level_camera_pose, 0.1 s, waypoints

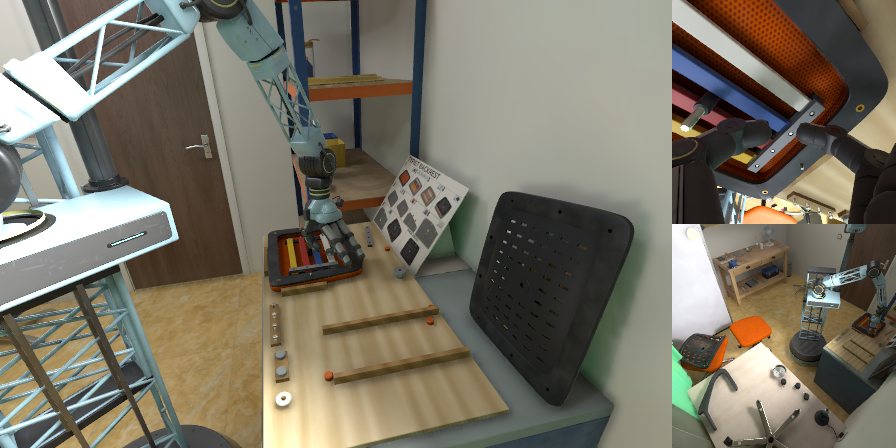R -67 521 905, -1 99 -11, 74 -7 -67, 24, tips 0 -25 158, 30 125 157, 0 23 160, -30 125 157. Base. Camera 588, -2 43 90, 100 5 0
R483630476499599489574493433024t500500500i500500500m500500500r500500500 B500500500

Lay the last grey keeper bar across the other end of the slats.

R486630479498600490586497450024i500499501 B501500500
